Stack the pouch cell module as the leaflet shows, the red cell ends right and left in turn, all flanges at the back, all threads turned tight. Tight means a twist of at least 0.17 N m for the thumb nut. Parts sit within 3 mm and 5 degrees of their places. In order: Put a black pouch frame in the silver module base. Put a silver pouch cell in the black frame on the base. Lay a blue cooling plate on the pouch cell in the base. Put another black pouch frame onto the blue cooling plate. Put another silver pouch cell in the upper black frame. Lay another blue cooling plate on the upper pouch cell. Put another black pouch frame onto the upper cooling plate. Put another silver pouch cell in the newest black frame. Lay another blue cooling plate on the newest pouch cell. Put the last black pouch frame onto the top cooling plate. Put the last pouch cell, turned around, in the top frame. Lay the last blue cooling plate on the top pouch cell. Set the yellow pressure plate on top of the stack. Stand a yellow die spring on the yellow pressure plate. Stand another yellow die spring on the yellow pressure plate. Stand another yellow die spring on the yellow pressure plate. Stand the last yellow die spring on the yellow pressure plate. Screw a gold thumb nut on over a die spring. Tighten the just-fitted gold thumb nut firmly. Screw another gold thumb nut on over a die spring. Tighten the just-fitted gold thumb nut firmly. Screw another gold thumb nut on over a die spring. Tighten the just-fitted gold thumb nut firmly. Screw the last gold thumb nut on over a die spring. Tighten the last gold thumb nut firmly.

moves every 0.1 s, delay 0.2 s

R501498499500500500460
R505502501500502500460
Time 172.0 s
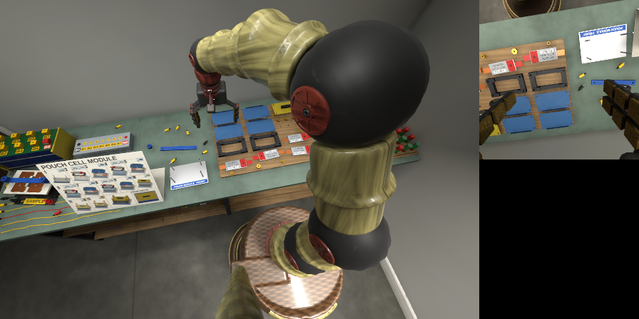C563 R476648365500600500400500491132e525534283

R510507504500506500460
R517515509500511500500
R524523515500516500500
R533533520500522500460
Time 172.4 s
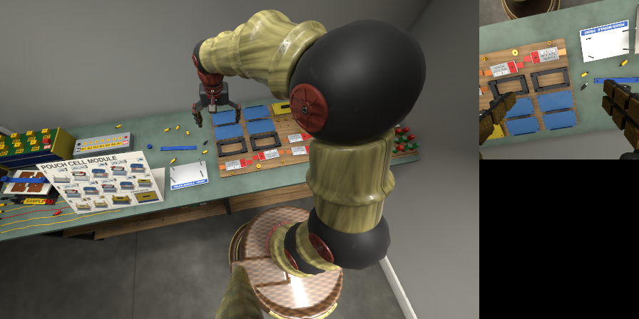C563 R479652367500600500400500499129e525535286

R539540525501527500460
R543543528501530500460
R545545528501531500460
R546545529501532500460
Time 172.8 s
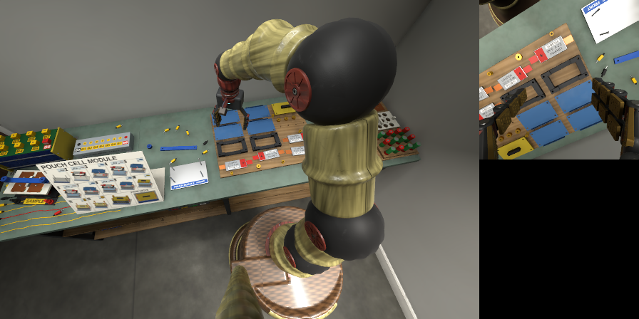C563 R494668377500600499407500536096e526540297

R546546528501532499460
R545546529501532499460
R545546529501532499460
R545545529502531500466
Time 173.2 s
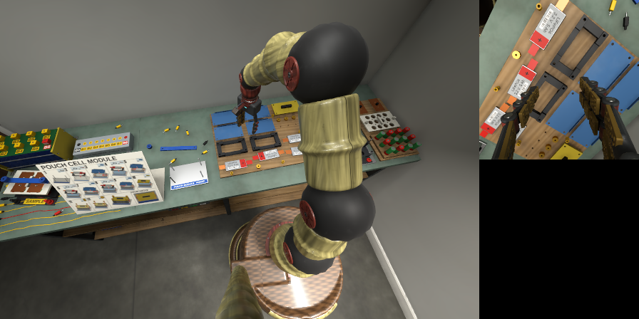C563 R512688389500600499432501574059e530549313

R543543527502530500500
R537539522501526499500
R529533518501520499500
R519526512501513499500
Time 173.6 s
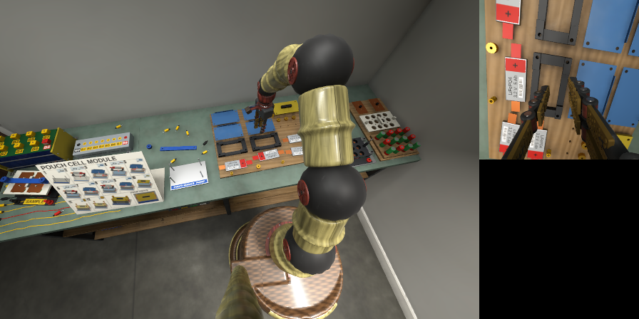C563 R529706400499600499469501595025e536562327

R509520505
R502512501
R500504499502500500500
hold
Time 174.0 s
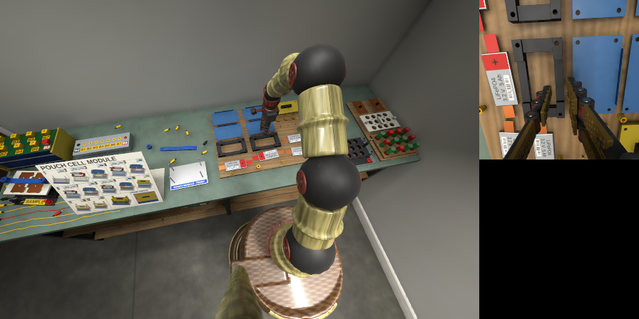C563 R534716403500600499480501598025e538569333

hold
hold
hold
hold
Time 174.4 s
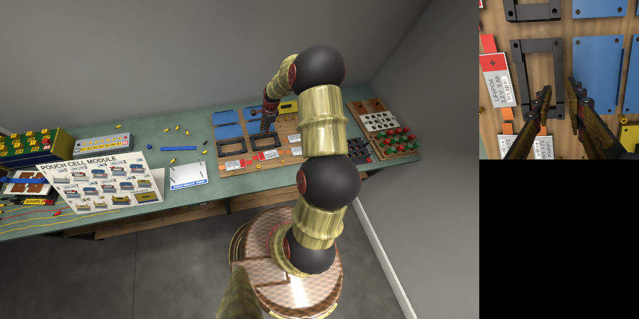C563 R534716403500600500481500598025e538569333

R501497499
hold
hold
hold
R501499499
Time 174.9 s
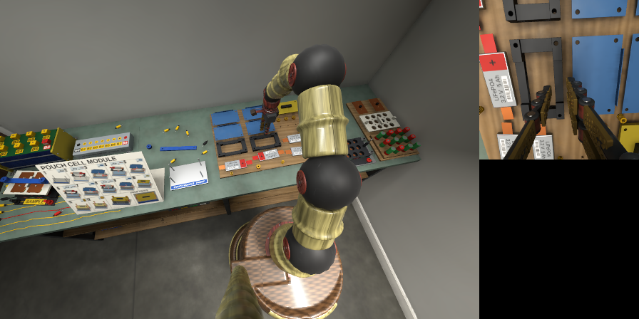C563 R534716403500600500481500598025e538568333

R500504499
R500511498
R500517498
R500520498500499500500
R500517498
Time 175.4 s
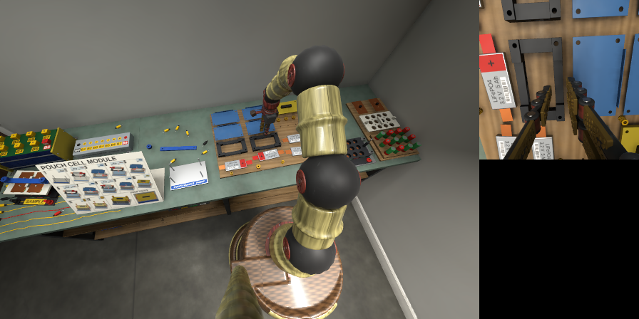C563 R534719403500600500481500598025e538571335

R500512499500500500500
R501505500
hold
hold
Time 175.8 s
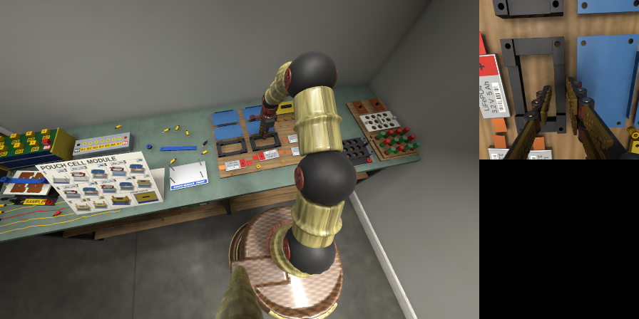C563 R533726403500600500480500598025e538575337

R501498499500500500484
hold
hold
hold
